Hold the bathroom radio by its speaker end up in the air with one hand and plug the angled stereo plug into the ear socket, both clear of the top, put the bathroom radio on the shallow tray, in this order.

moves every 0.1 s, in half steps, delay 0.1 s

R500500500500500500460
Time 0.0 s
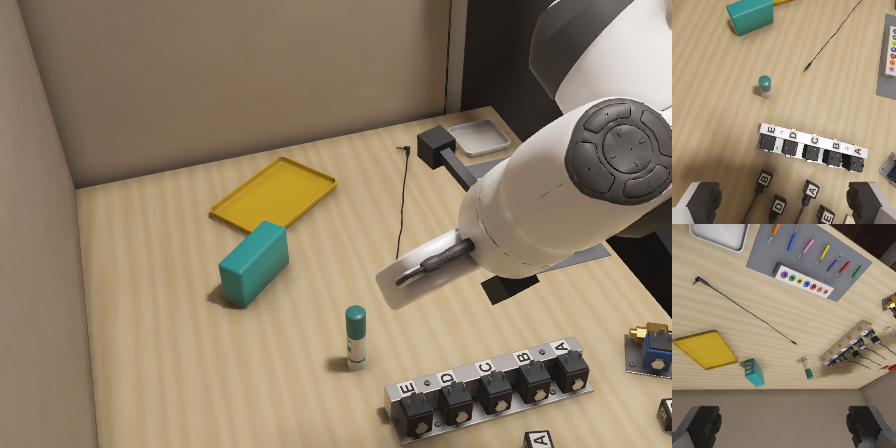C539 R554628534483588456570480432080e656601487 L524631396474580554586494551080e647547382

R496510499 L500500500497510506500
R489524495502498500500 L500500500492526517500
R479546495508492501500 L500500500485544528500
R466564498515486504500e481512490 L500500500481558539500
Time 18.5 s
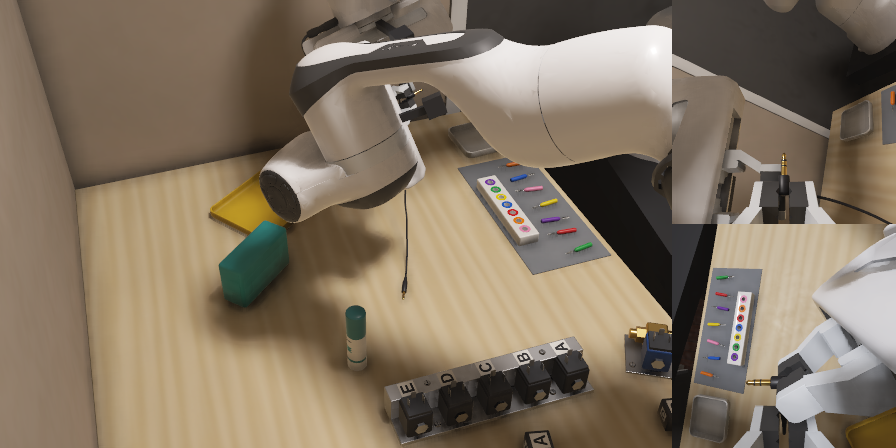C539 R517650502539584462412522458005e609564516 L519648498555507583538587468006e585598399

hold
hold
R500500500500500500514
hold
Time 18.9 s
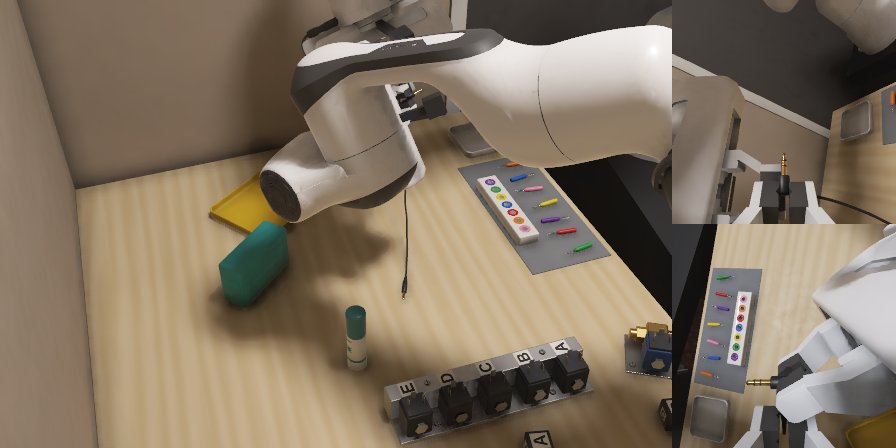C539 R517650502539584462412522458005e609564516 L519648498555507583538587468006e585598399

hold
hold
hold
hold
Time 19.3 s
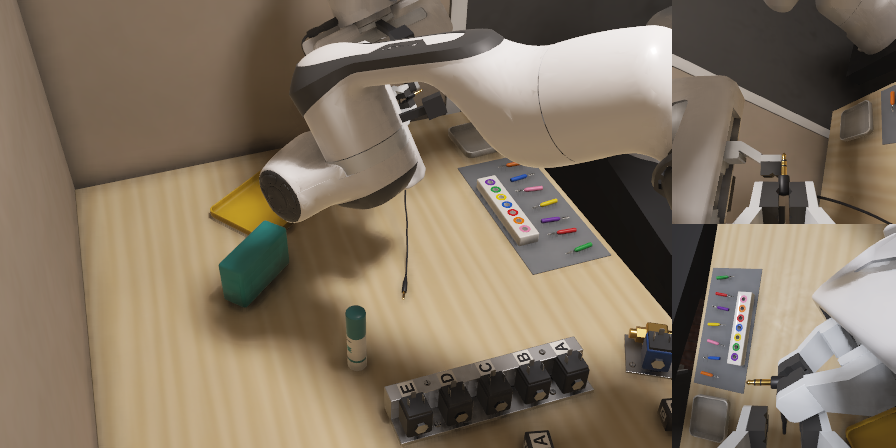C539 R517650502539584462412522458019e609564516 L519648498555507583538587468006e585598399

R497498506
R492494517
R482494520502504500500
R470498516506508501500
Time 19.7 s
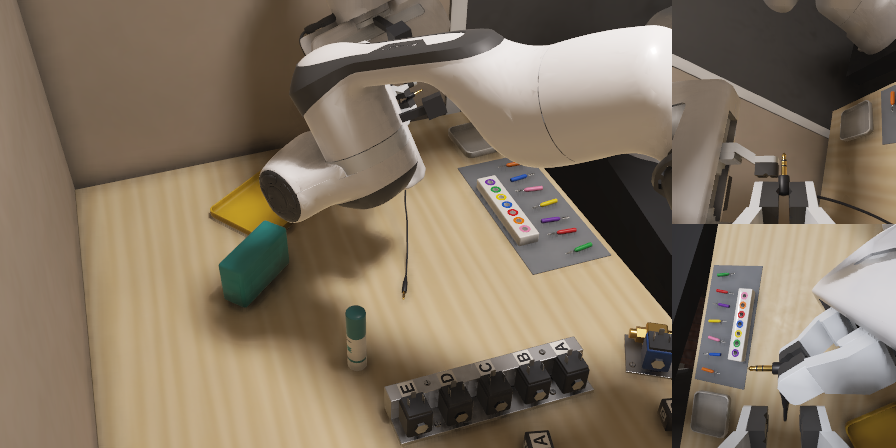C539 R516649505539584462412522459019e608564516 L519648498555507583538587468006e585598399

R456508506512514502523 L497500492
R449516498517520504500 L493500481498498498500
R444522489519524504540 L494502469495492493500
R439526482519528506540 L501504460495486489500
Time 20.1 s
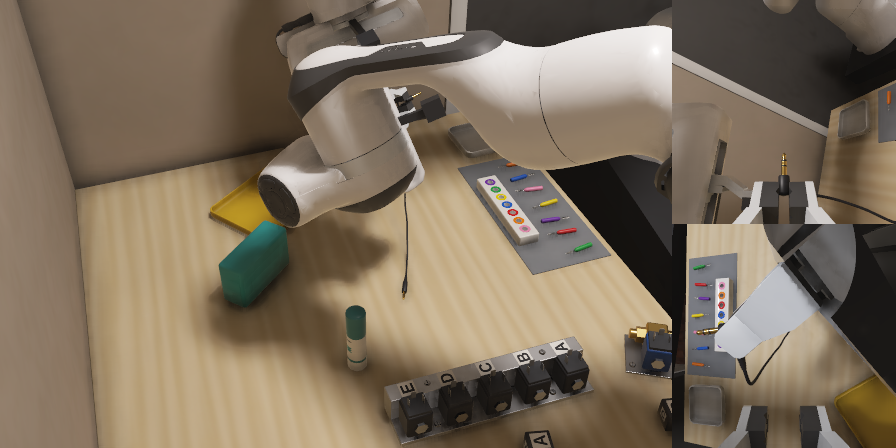C539 R506651505533588467407524472030e604568513 L518648495554507584539586467006e585597398

R436530472519530508525 L508508455492482485500
R435530464519530508500 L516510452490478481500
R434532454517530508500 L520512455489476479500
R430532444515530510500 L523512457491476479500
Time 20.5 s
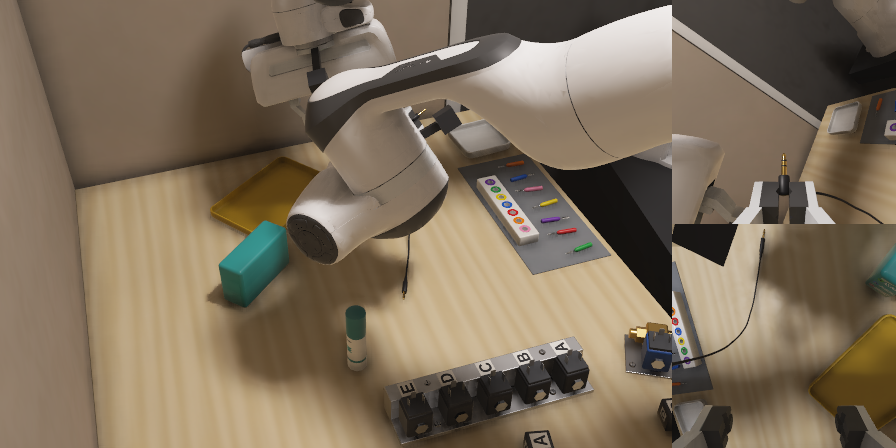C539 R492658499522594474403523498065e597578506 L520649486541506591555578470006e589587391

R431532436515530510500 L523512461493478479500
R431530430515530510500 L522512465493478479500
R432530426514528512500 L522512469493478479500
R437530421512528513500 L524512469495480478500
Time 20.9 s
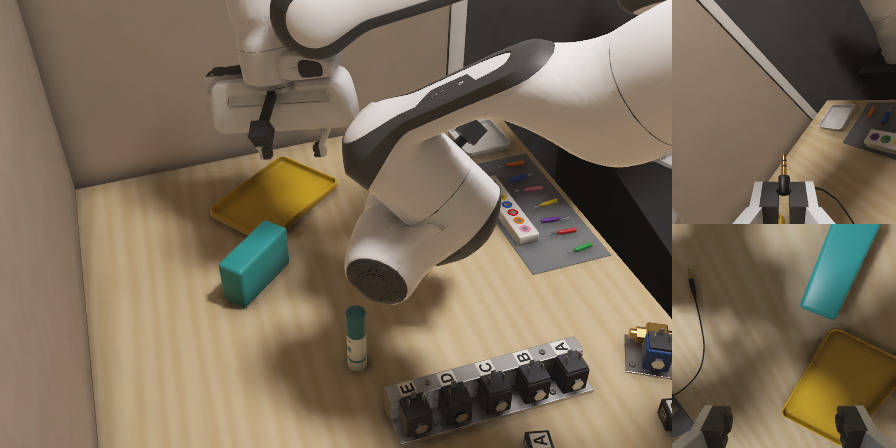C539 R477664485511598483404515523065e590591501 L525652477525505597573565478006e596576386

R443530419509528511500 L524512469497478478500
R445530420507526511500 L522512471497478478500
R452528427505522511500 L525510473499478478500
R463528434505518511500 L525510475499478476500
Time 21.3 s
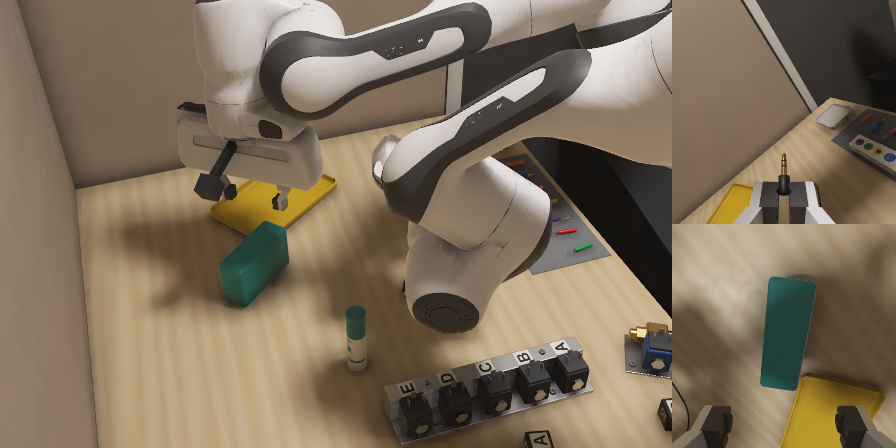C539 R464671468501599490410506543065e581606501 L531655470508504600585551491006e603569384

R474526451503514508500 L525510475501478476500
R484522468501508506500 L523508477503478475500
R490514485499504504500 L523506477503476475500
L523504479505476477500
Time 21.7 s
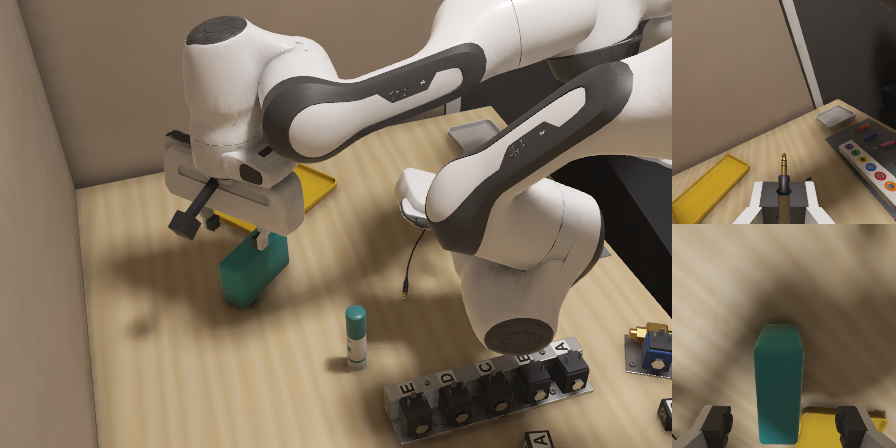C539 R460677459496600493414500552065e574617505 L536657465491503600594533508006e609563383

R499498496 L522502481505478477500
R498500498500500500500 L520502483507480477500
L518496486506480481500
R500500500 L517494490506482483500
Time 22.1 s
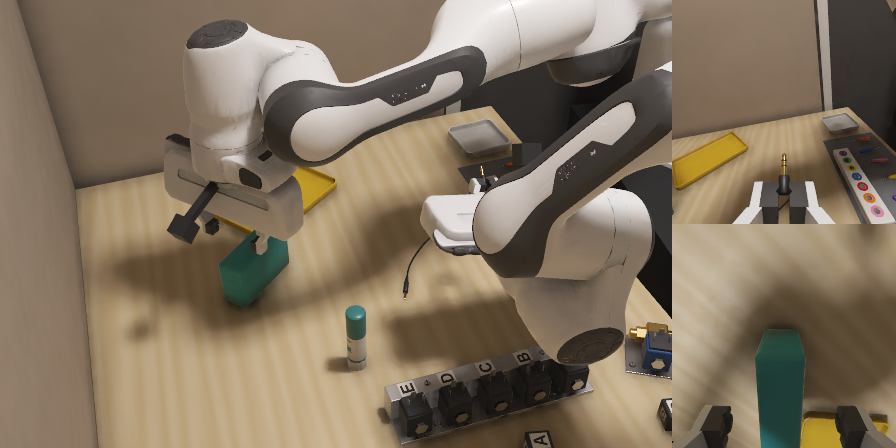C539 R459677458496600493414500552065e573618505 L541657460474502596595516526006e616559383

L515490494504488487500
L512492496503494494500
L508494497502498498500
hold
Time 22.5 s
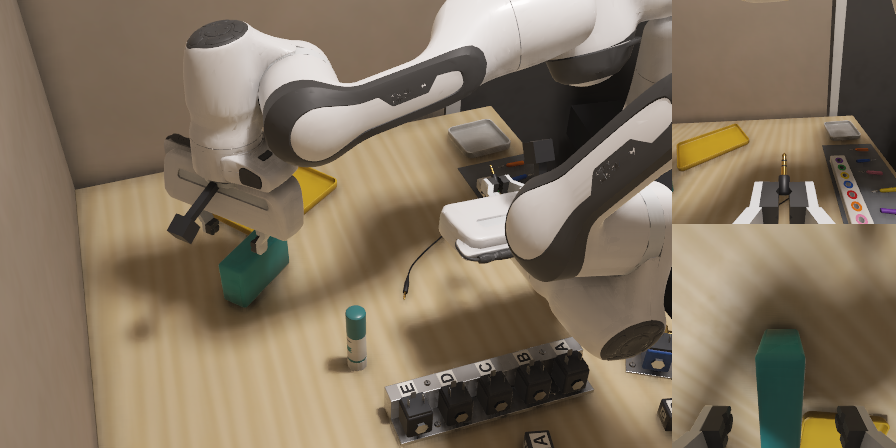C539 R459677458496600493414500552065e573618505 L544655459466502594594507534006e622556384

hold
hold
hold
hold
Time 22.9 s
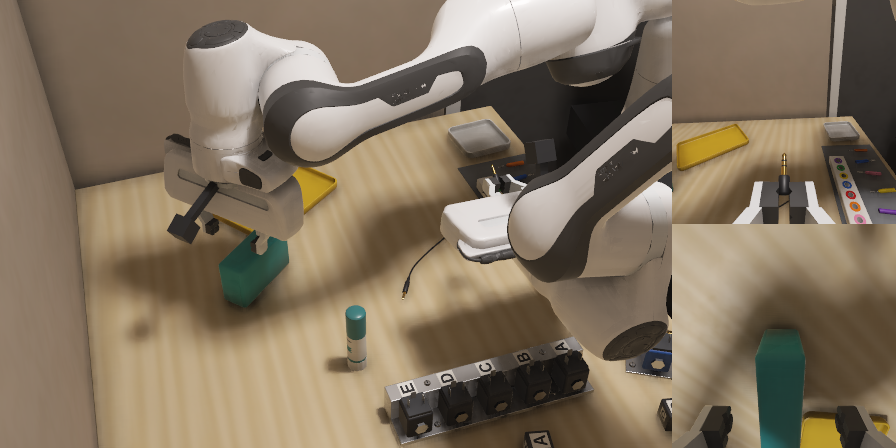C539 R459677458496600493414500552065e573618505 L544655459466501594594507534006e622555384

hold
hold
hold
hold
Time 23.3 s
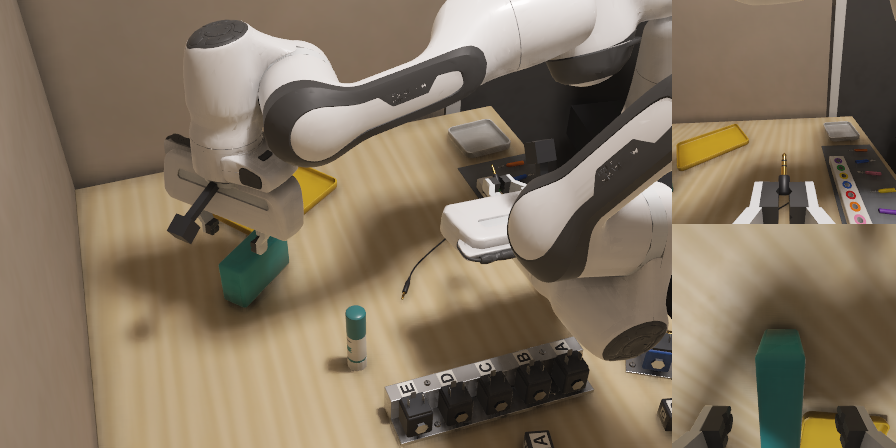C539 R459677458496600493414500552065e573618505 L544655459466501594594507534006e622555384

hold
hold
hold
hold
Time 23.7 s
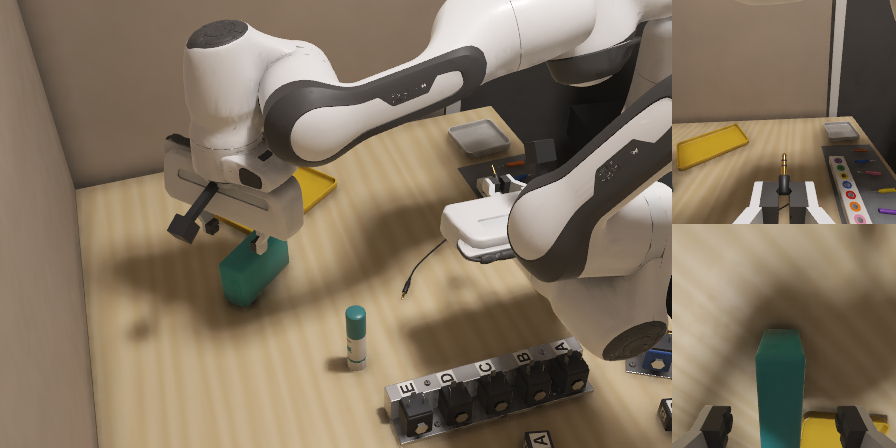C539 R459677458496600493414500552065e573618505 L544655459466501594594507534006e622555384

hold
hold
hold
hold
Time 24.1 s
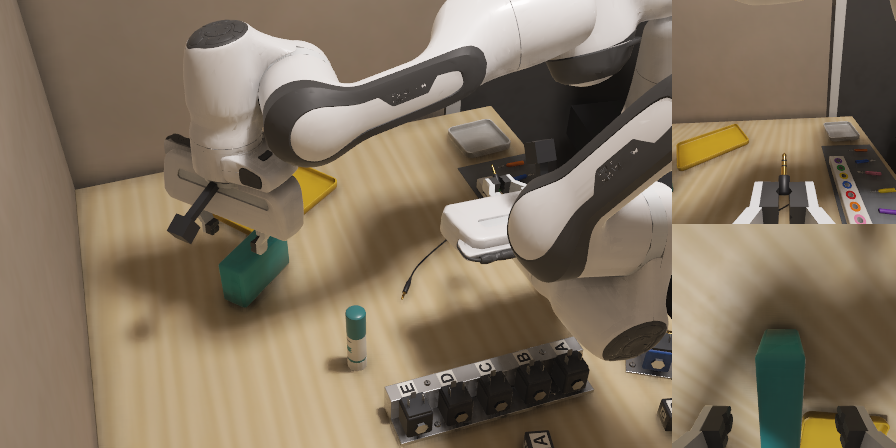C539 R459677458496600493414500552065e573618505 L544655459466501594594507534006e622555384

hold
hold
hold
hold
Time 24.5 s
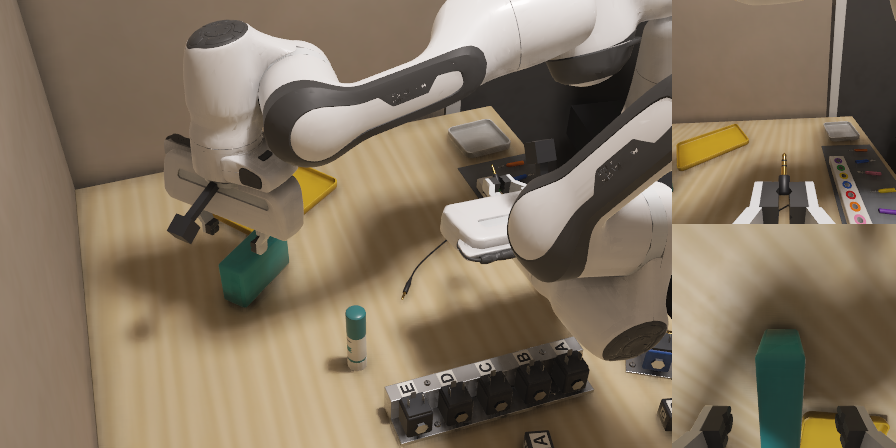C539 R459677458496600493414500552065e573618505 L544655459466501594594507534006e622555384

hold
hold
hold
hold
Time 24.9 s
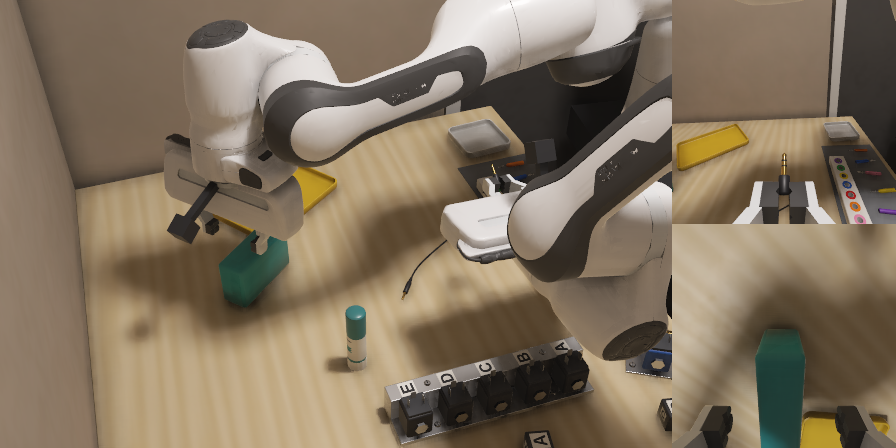C539 R459677458496600493414500552065e573618505 L544655459466501594594507534006e622555384

hold
hold
hold
hold
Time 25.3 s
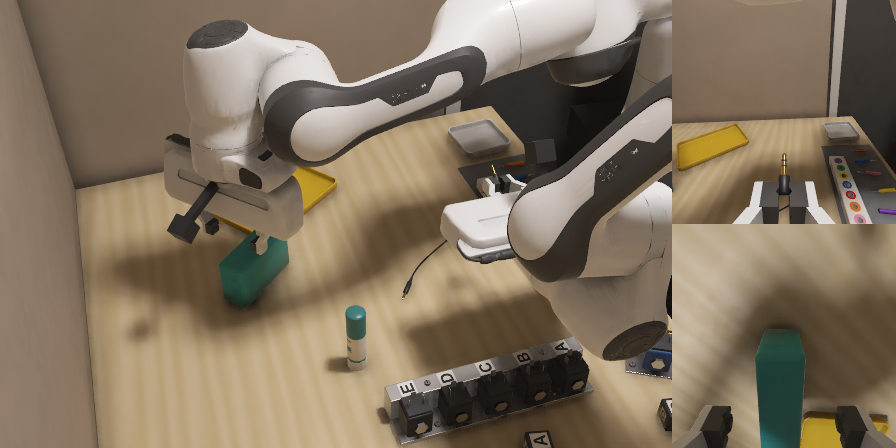C539 R459677458496600493414500552065e573618505 L544655459466501594594507534006e622555384

hold
hold
hold
hold
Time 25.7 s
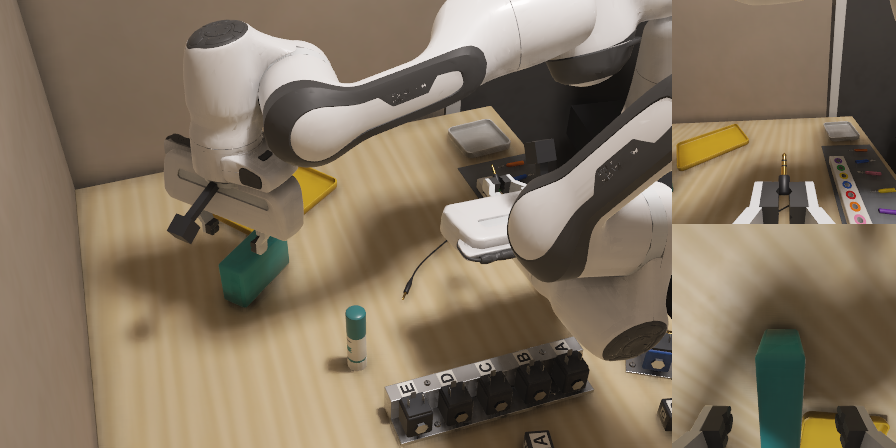C539 R459677458496600493414500552065e573618505 L544655459466501594594507534006e622555384

hold
hold
hold
hold
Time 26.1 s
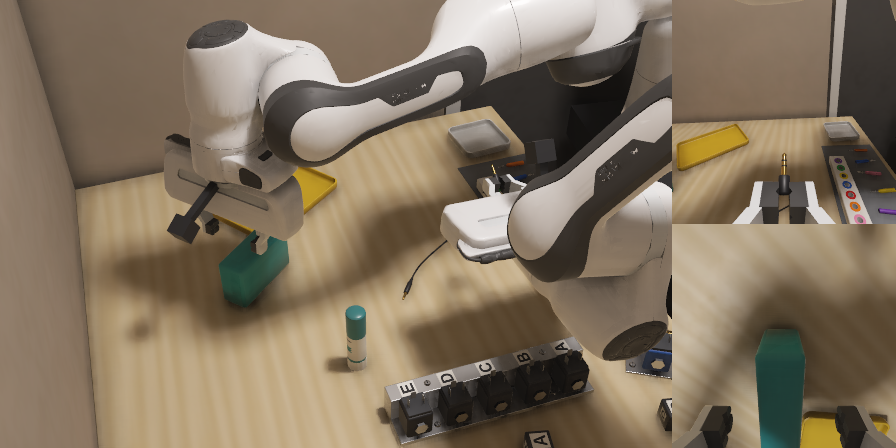C539 R459677458496600493414500552065e573618505 L544655459466501594594507534006e622555384

hold
hold
hold
hold
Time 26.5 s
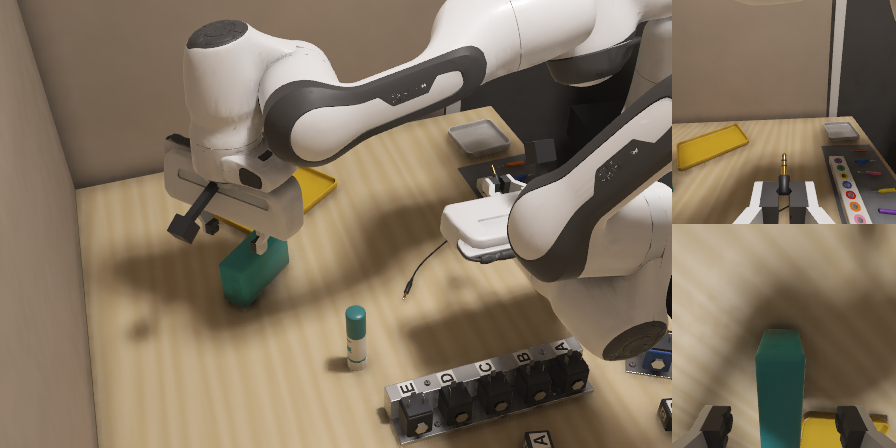C539 R459677458496600493414500552065e573618505 L544655459466501594594507534006e622555384

hold
hold
hold
hold
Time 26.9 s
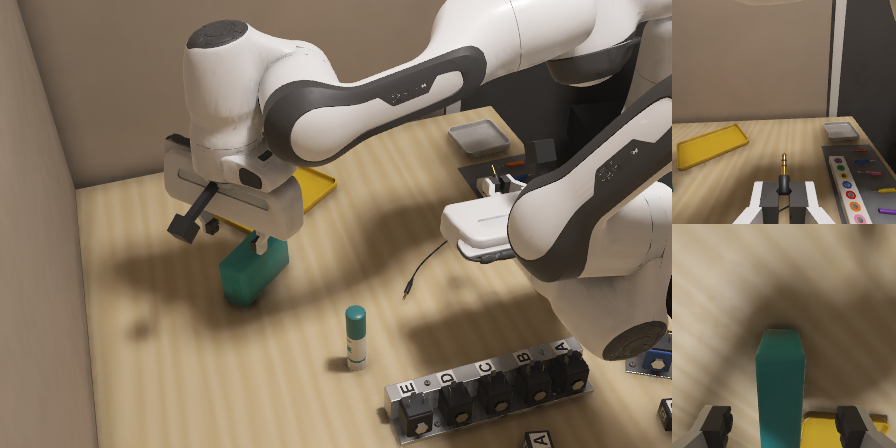C539 R459677458496600493414500552065e573618505 L544655459466501594594507534006e622555384

hold
hold
hold
hold
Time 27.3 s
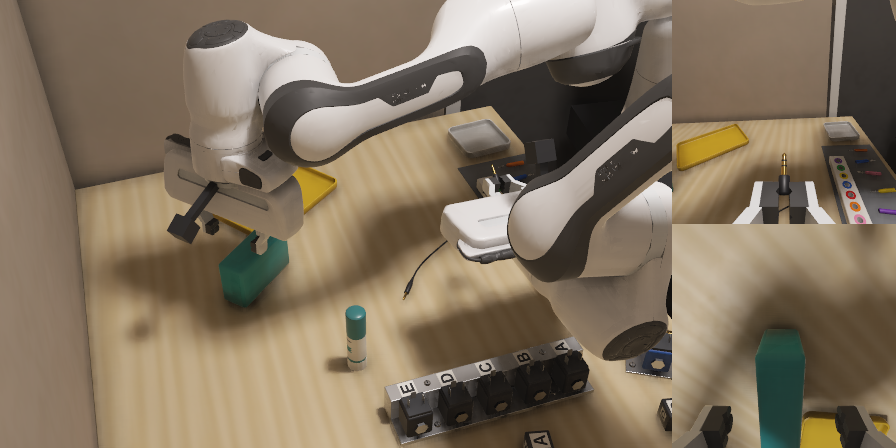C539 R459677458496600493414500552065e573618505 L544655459466501594594507534006e622555384

hold
hold
hold
hold
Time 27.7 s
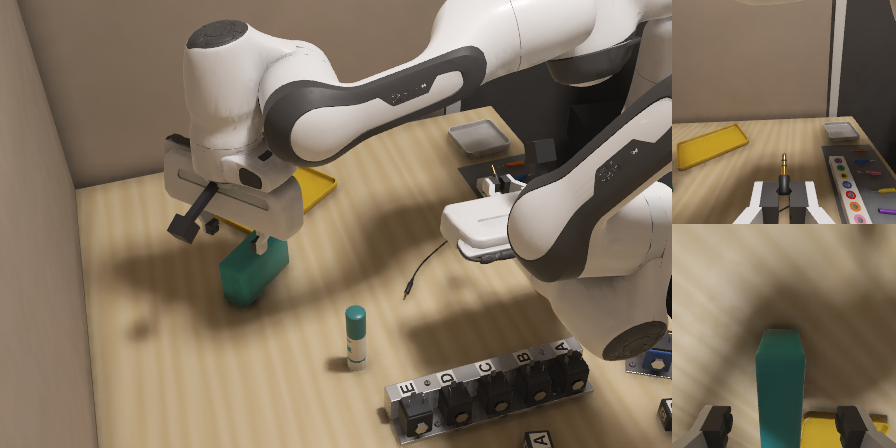C539 R459677458496600493414500552065e573618505 L544655459466501594594507534006e622555384

hold
hold
hold
hold
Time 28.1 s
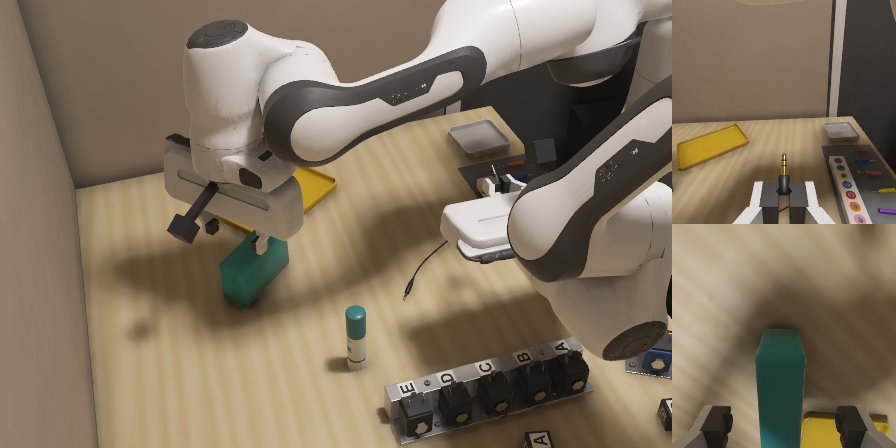C539 R459677458496600493414500552065e573618505 L544655459466501594594507534006e622555384

hold
hold
hold
hold
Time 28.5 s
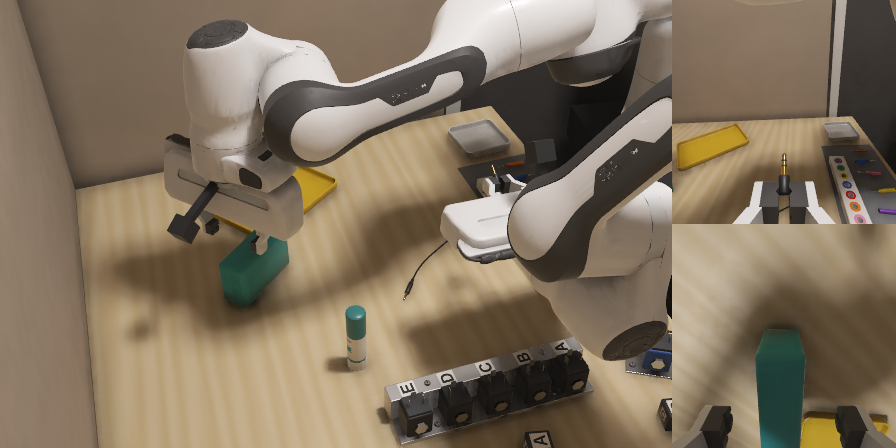C539 R459677458496600493414500552065e573618505 L544655459466501594594507534006e622555384

hold
hold
hold
hold
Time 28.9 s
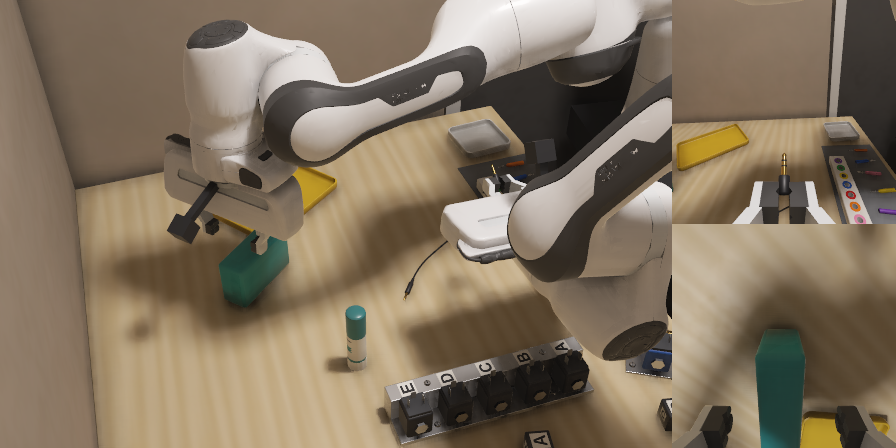C539 R459677458496600493414500552065e573618505 L544655459466501594594507534006e622555384

R500514500500500500492
R502530498
R501544496
R499546496
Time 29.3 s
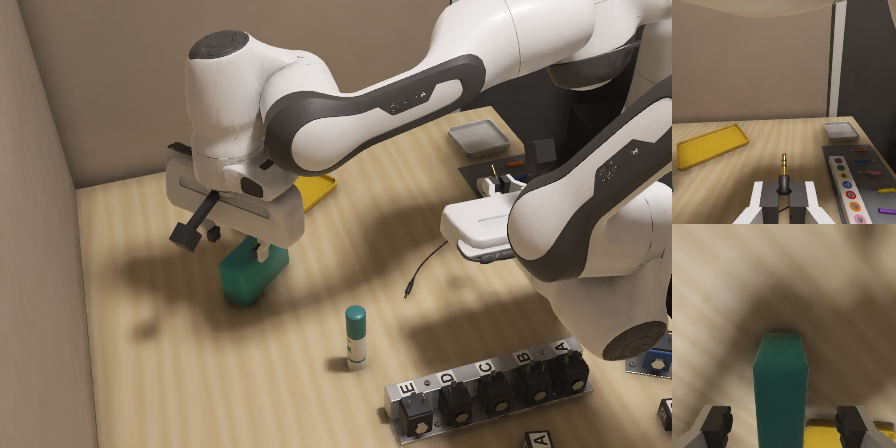C539 R460681457496600493414500552064e573619505 L544655459466501594594507534006e622555384

R498544498
R498536498
R500526498
R498520498
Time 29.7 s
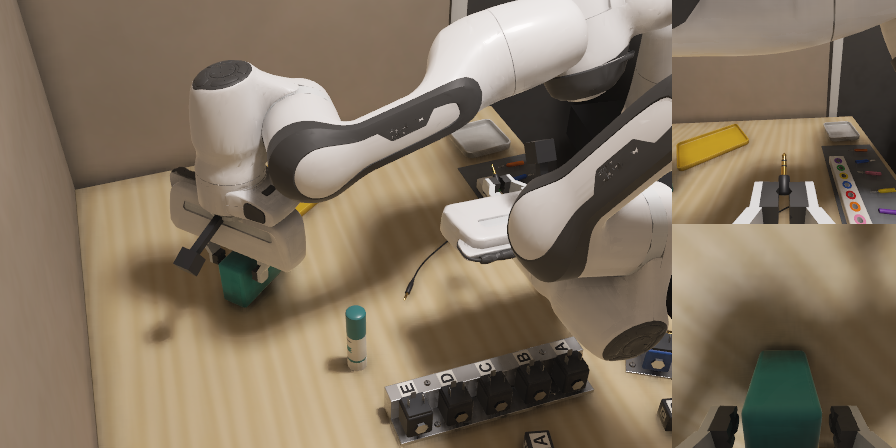C539 R459690457496600493414500552057e572624506 L544655459466501594594507534006e622555384

R500510498
R500504500
hold
R500500500500500500460
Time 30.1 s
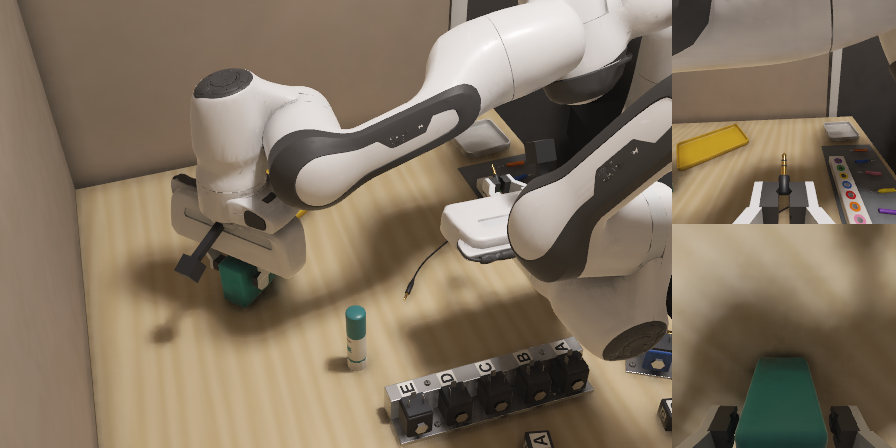C539 R459692457495600493414500552057e572626506 L544655459466501594594507534006e622555384

R500502500500500500460
R500500500500500500460
hold
R500500500500500500460
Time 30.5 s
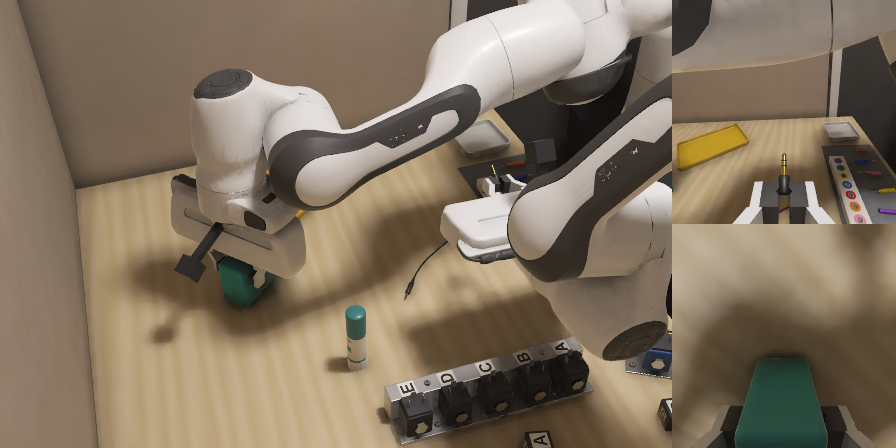C539 R459692457496600493414500552040e571626506 L544655459466501594594507534006e622555384

R500500500500500500490
R500500500500500500490
R500500500500500500490
hold
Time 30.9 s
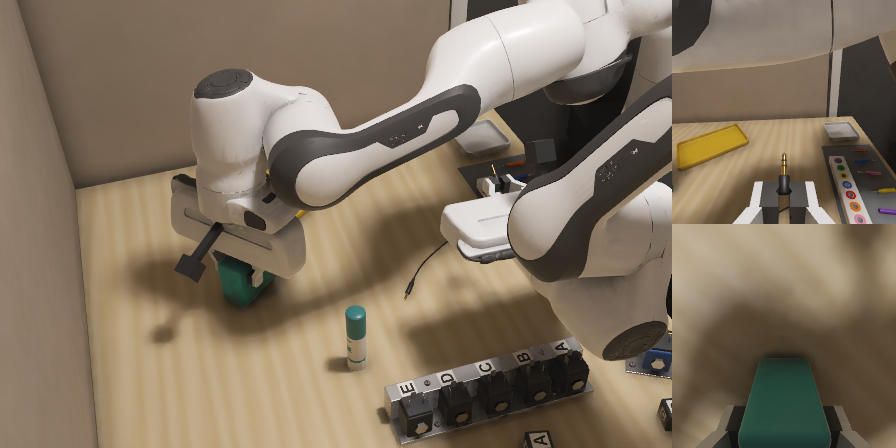C539 R459692457495600493414500552040e572626506 L544655459466501594594507534006e622555384

hold
hold
hold
hold
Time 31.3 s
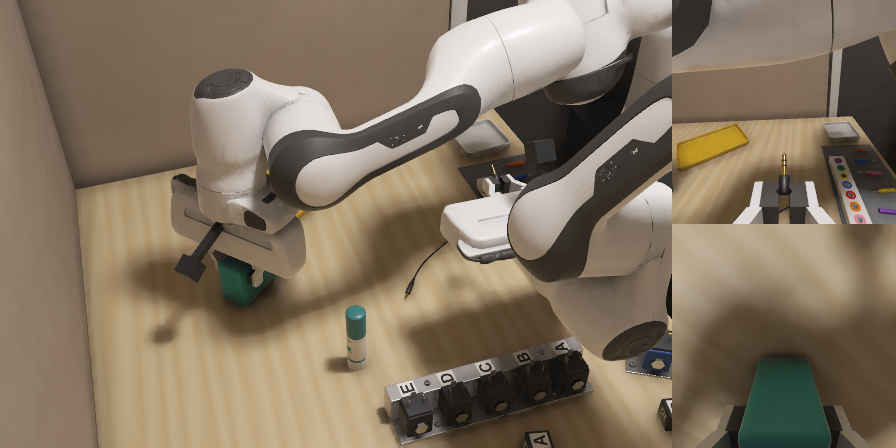C539 R459692457495600493414500552040e572626506 L544655459466501594594507534006e622555384

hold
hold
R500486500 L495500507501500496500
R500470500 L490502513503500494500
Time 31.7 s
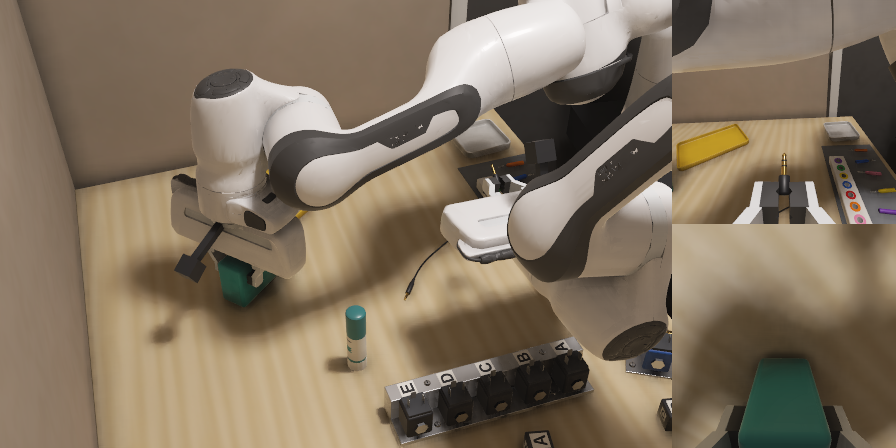C539 R459692457495600493414500552040e572626506 L544655459466501594594507534006e622555384

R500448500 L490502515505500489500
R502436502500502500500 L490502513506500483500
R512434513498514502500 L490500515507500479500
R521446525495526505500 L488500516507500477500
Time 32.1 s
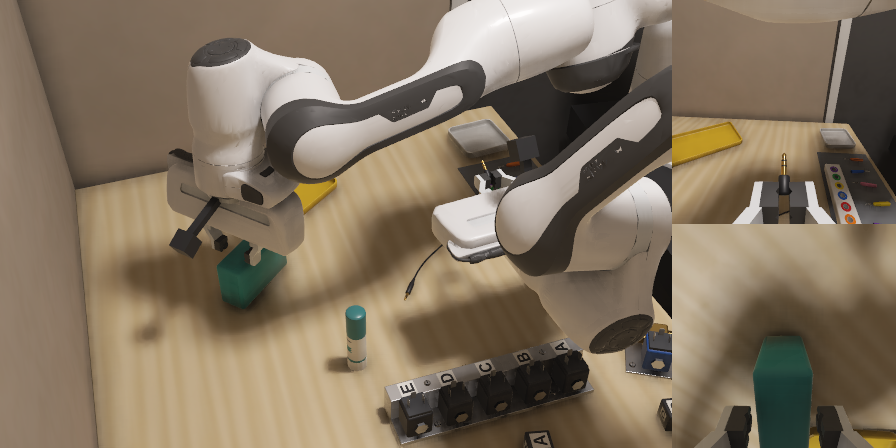C539 R459680457495600492416500554041e573621505 L541656462466501594594495534006e619557384

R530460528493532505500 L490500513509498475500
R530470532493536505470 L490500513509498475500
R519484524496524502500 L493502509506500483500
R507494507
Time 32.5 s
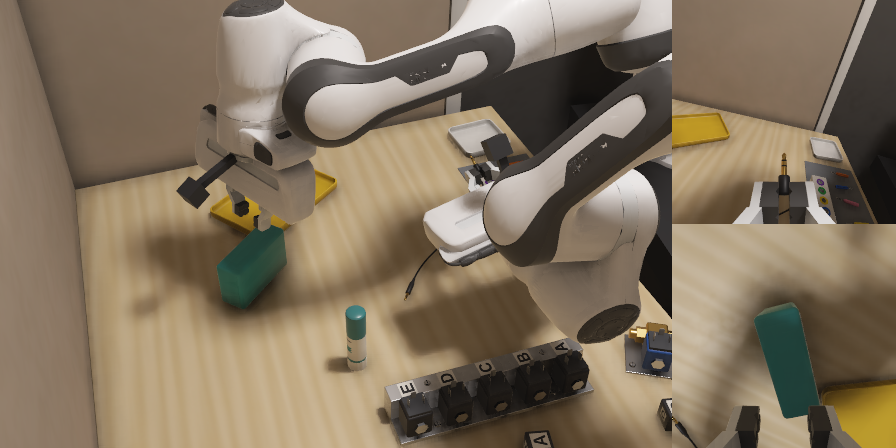C539 R466672464489599487431501572030e586608496 L539656466466501594591476533006e617558385

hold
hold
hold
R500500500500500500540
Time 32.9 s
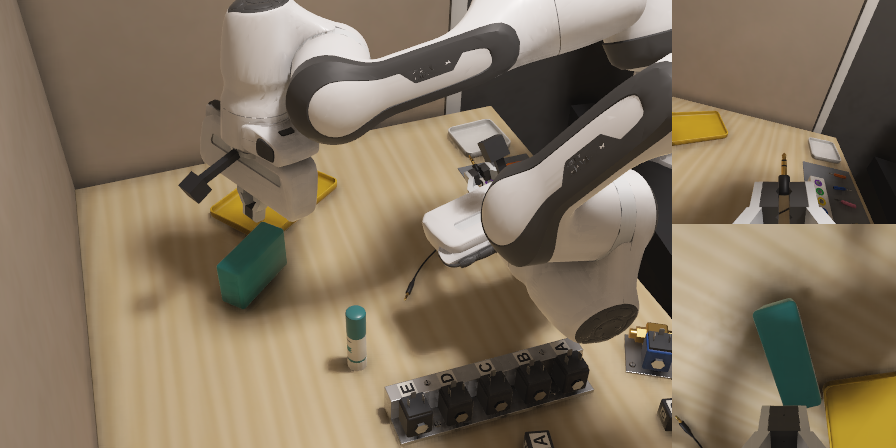C539 R466671464489599488432501573000e588607495 L539656466466501594591475533006e617558385

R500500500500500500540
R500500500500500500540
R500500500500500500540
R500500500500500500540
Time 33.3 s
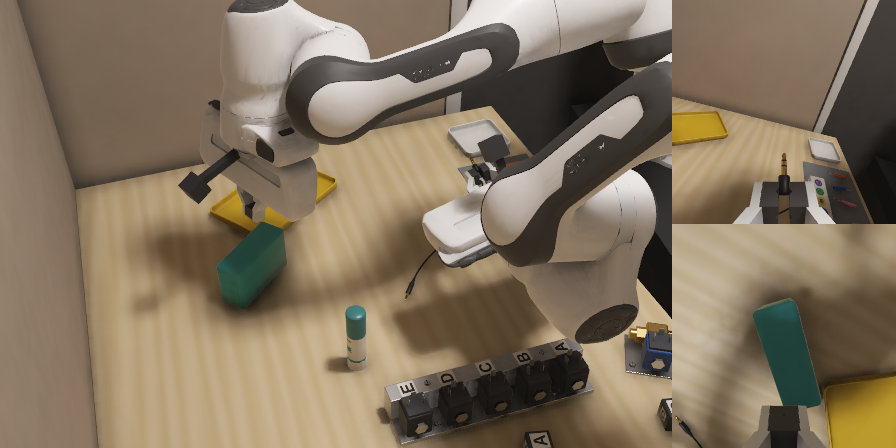C539 R466671464489599488432501573000e588607495 L539656465466501594591475533006e617558385

R500500500500500500540
R500500500500500500540
R500500500500500500540
R500500500500500500540
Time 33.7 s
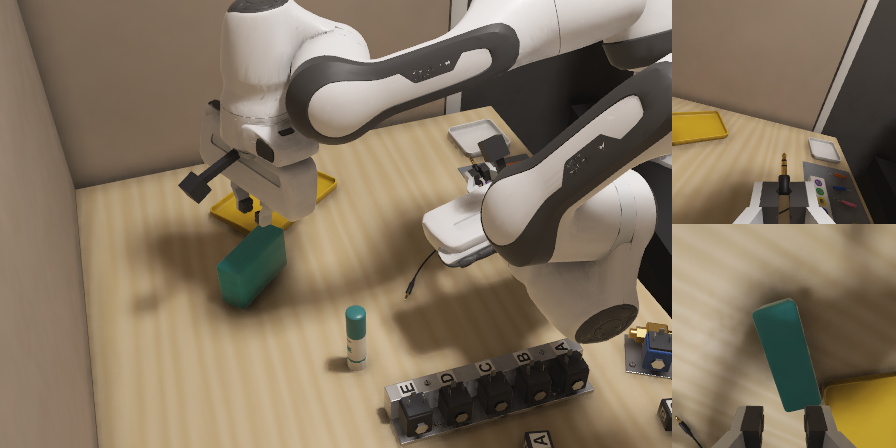C539 R466671464489599488432501573036e588607495 L539656465466501594591475533006e617558385

hold
hold
R498508496500498500500 L503504494
R491518489502496500500 L506512485
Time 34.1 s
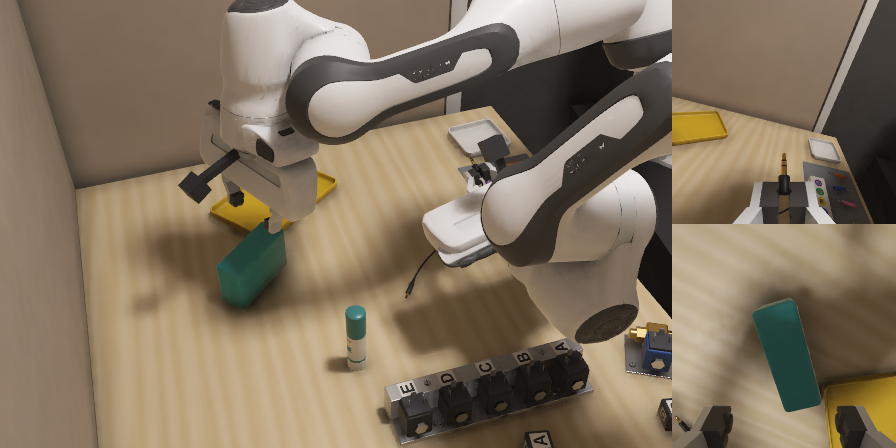C539 R466671464489599488431501573065e588607495 L539656465466501594591475533006e617558385

R484530484504490498500 L507516479
R481538480504482498500 L507516479
R482540484504478498500 L504510485500498500500
R484538484504478498500 L501504494
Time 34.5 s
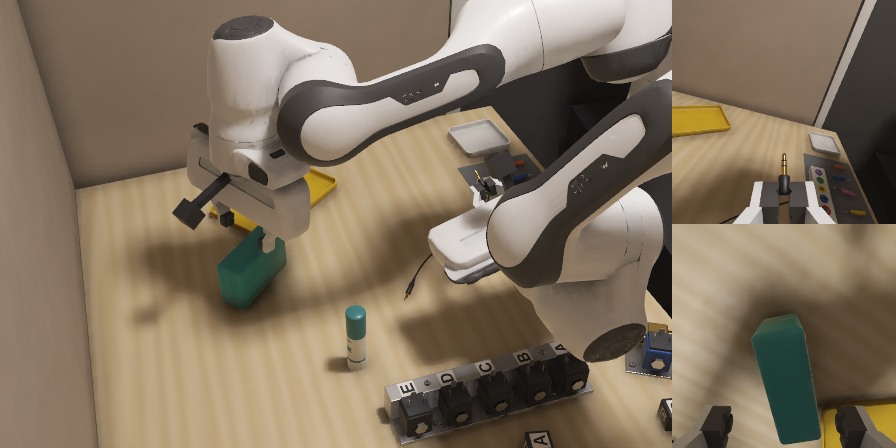C539 R462678460491599490424500566065e582613498 L540659461466501594591475533006e616559383

R486536488504480498500
R488534487504484498500
R491532489502488498500
R493532493500490498500
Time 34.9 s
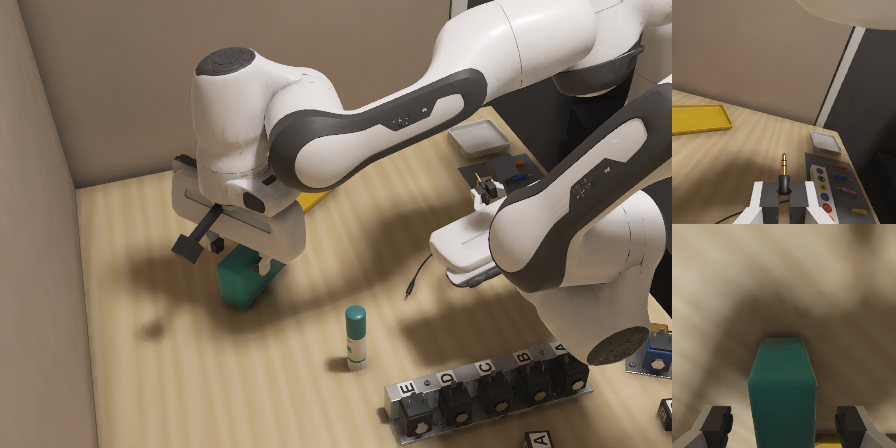C539 R460686457495600493416500554065e574621504 L540659461465501594591475534006e616559383

R496528497500494500500
R498522496
R500514498
hold
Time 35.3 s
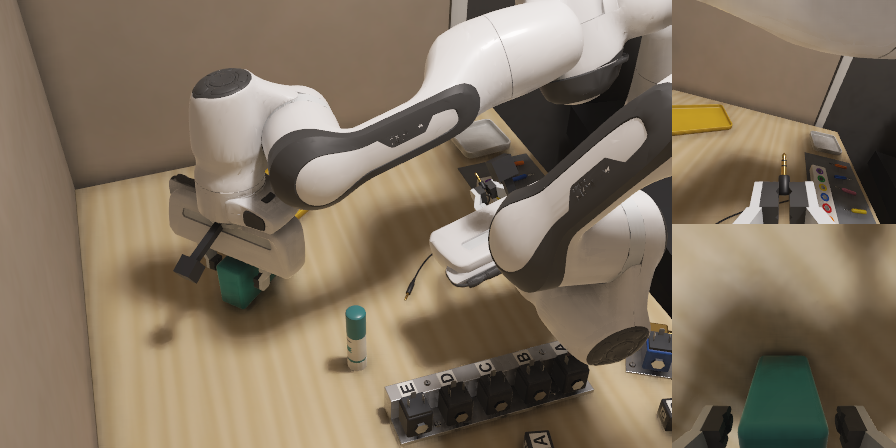C539 R459692456495600493414500551065e571627507 L540659461465501594591475534006e616559383

hold
R500500498500500500460
R500500500500500500460
R500500502500500500460
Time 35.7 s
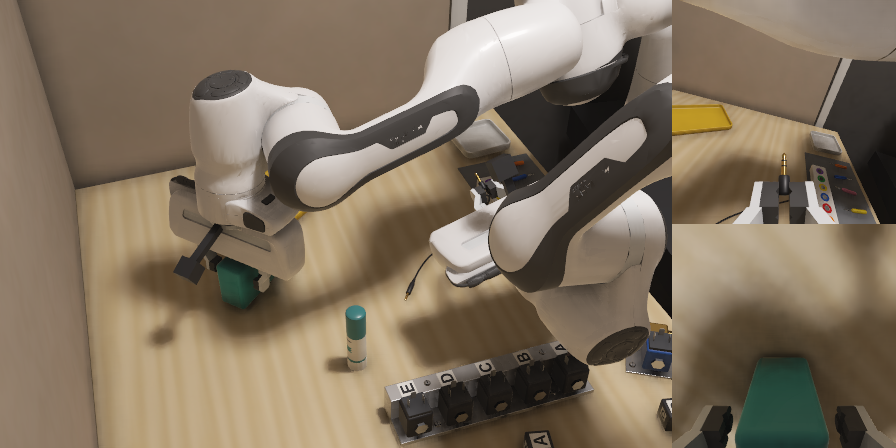C539 R459692456495600493414500551065e571627507 L540659461465501594591475534006e616559383

hold
R500500498500500500460
R498500500500500500460
R500500500
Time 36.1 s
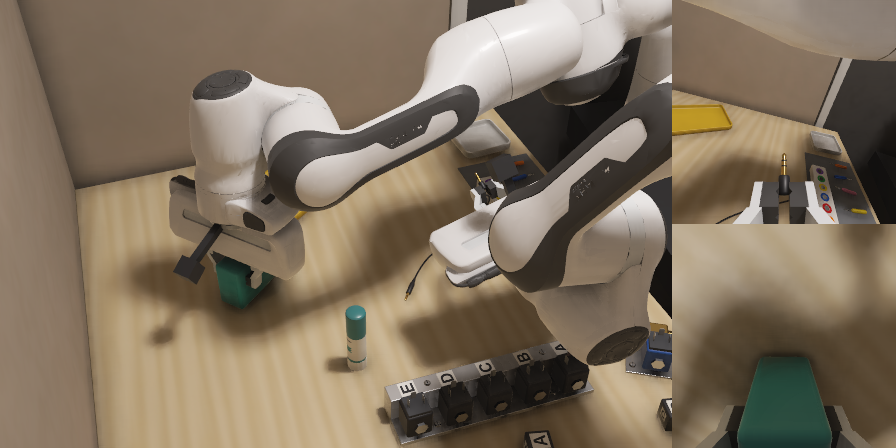C539 R459692456495600493414500551040e571627507 L540659461465501594591475534006e616559383

hold
hold
hold
hold
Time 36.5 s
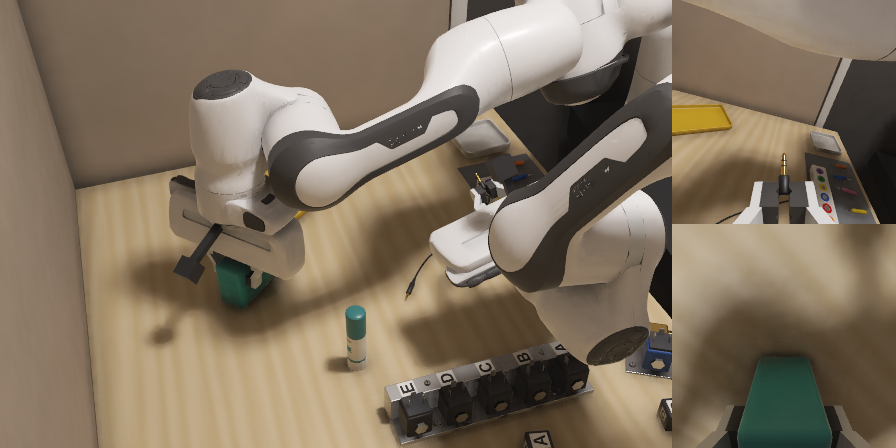C539 R459692456495600493414500551040e571627507 L540659461465501594591475534006e616559383

hold
hold
R500488500 L501500504502500498500
R500474502500502500500 L499498506501500494500
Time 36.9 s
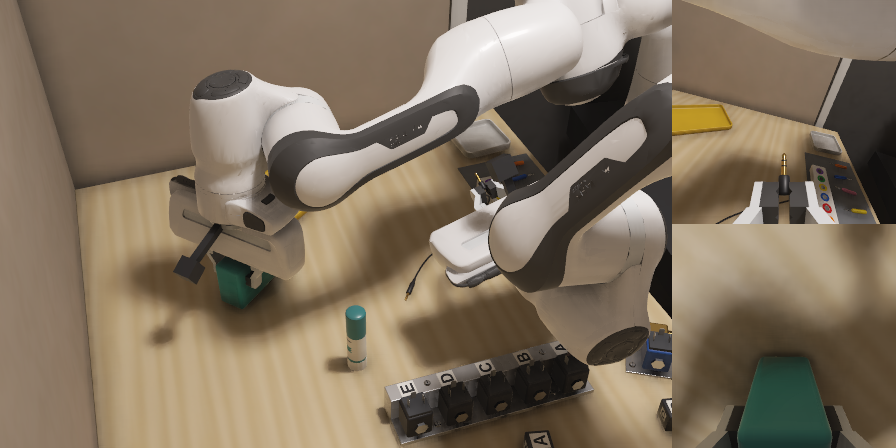C539 R459692456495600493414500551040e571626507 L540659461465501594590474534006e616559383

R507462507498508502500 L499498508503500492500
R514458514496516502500 L499498508505500489500
R521460520494524503500 L499500508506500485500
R524464527495530505500 L497498508506500481500
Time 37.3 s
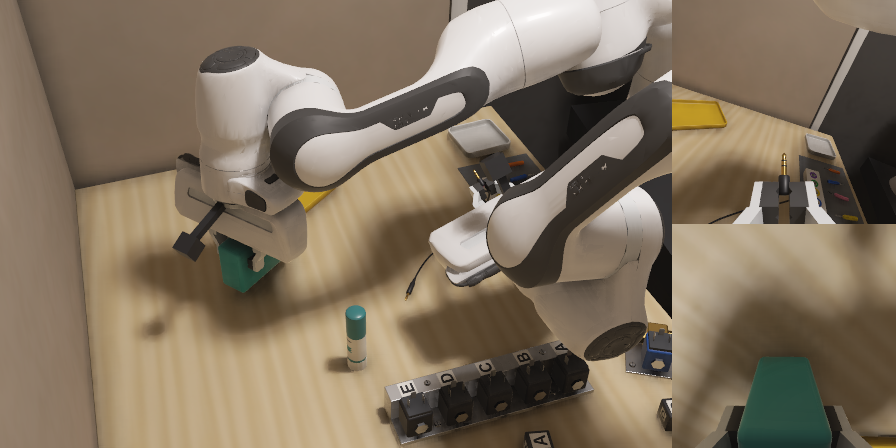C539 R461684458493599490419500559040e576620502 L540659462465501594588467533006e616559383

R530468528495532505500 L499498508507500479500
R532470528495532505500 L499498508507498479500
R528472533492534503500 L497498508507498479500
R530474530490534501500 L497498508507500479500
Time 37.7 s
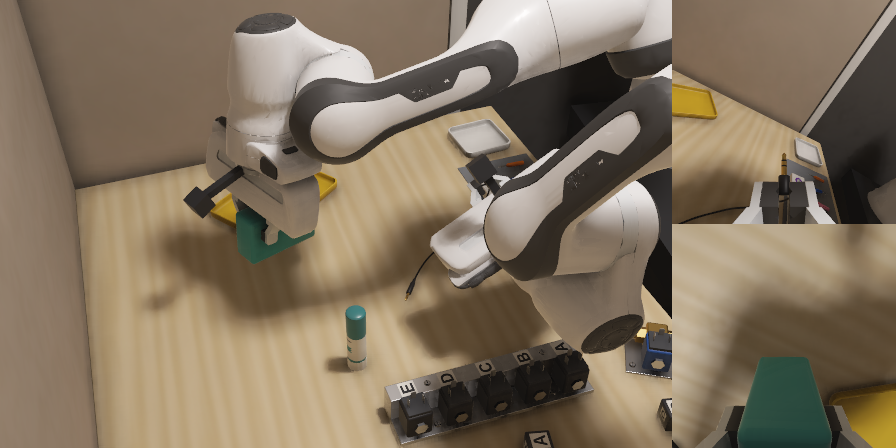C539 R467678465486598486436502577040e589609494 L540659464465502594581451531006e615559384

R528476531490534501500 L497500508507500479500
R530478530490534503500 L499498508508500481500
R530478530490532501500 L497498508507500479500
R530478530488532502500 L495498509509500479500
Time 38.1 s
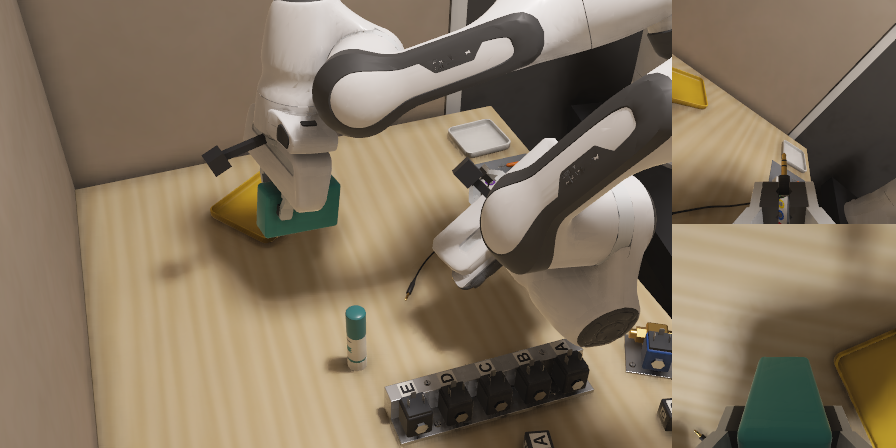C539 R473673472480596482458508590040e599602491 L539658466466502594572436527006e615559384

R528480531488532502500 L495498509509500479500
R530480530488532500500 L495498507507498479500
R530480530488532500500 L495498509507498479500
R530482530486532500500 L495498511507500479500
